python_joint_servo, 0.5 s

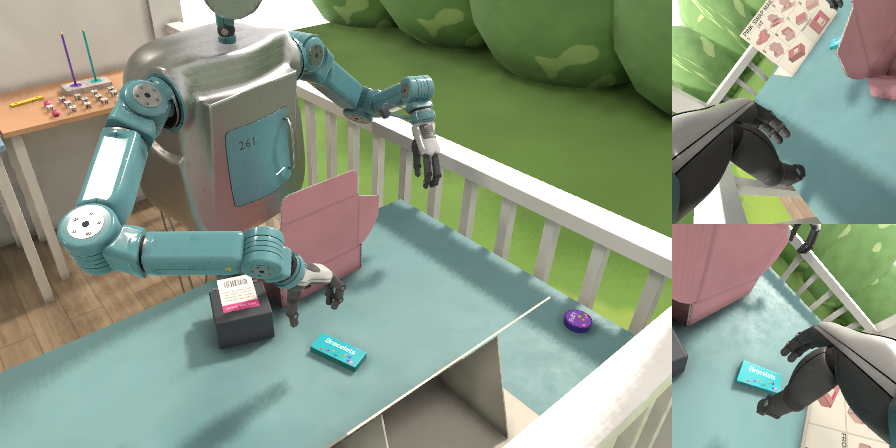R joints 58 55 -61 99 94 -61 -45, 464 -218 897, 0 0 -100, 24 97 0, 73, tips 15 3 125, 21 90 125, 4 90 125. L joints 7 47 6 128 61 -83 -7, 403 299 941, 0 0 -100, -82 57 0, 46, tips 15 -16 124, 21 -77 125, 4 -77 125. Torso joints 319. Base. Camera 1005 -828 1628, -52 66 -55, 79 61 -2
right.servo_j([1.004, 0.965, -1.059, 1.729, 1.632, -1.065, -0.777])
right.gripper.move(0.073)
right.move_thumb(0.015, 0.003, 0.125)
right.move_index(0.021, 0.090, 0.125)
right.move_middle(0.004, 0.090, 0.125)
left.servo_j([0.129, 0.819, 0.104, 2.234, 1.070, -1.445, -0.125])
left.gripper.move(0.046)
left.move_thumb(0.015, -0.016, 0.124)
left.move_index(0.021, -0.077, 0.125)
left.move_middle(0.004, -0.077, 0.125)
torso.move(0.319)
base.move(0.000, 0.000, 0.000)

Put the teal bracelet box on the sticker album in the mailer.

right.servo_j([1.014, 0.669, -1.104, 1.321, 1.680, -1.195, -1.248])
right.gripper.move(0.069)
right.move_thumb(0.015, 0.005, 0.124)
right.move_index(0.021, 0.089, 0.126)
right.move_middle(0.004, 0.089, 0.125)
left.servo_j([0.128, 0.819, 0.105, 2.234, 1.071, -1.445, -0.125])
left.move_thumb(0.015, -0.017, 0.123)
left.move_middle(0.004, -0.078, 0.125)
